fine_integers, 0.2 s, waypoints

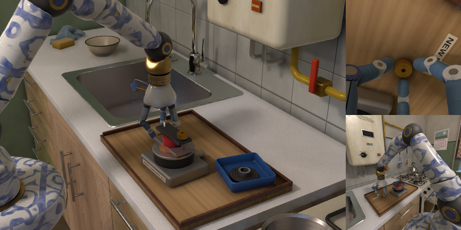R 500 177 43, 0 0 -100, 98 20 0, 33, tips 0 -24 146, 21 13 147, -21 12 147. Base. Camera 308 -961 660, 17 88 -44, 98 -20 -2
49950,17684,4310,19856,24345,75,3300,0,-2436,14605,2110,1251,14679,-2131,1229,14678,0,0,0

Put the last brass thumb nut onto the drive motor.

49875,17759,3542,19866,24339,79,3298,0,-2381,14601,2079,1227,14633,-2127,1179,14644,0,-2,0
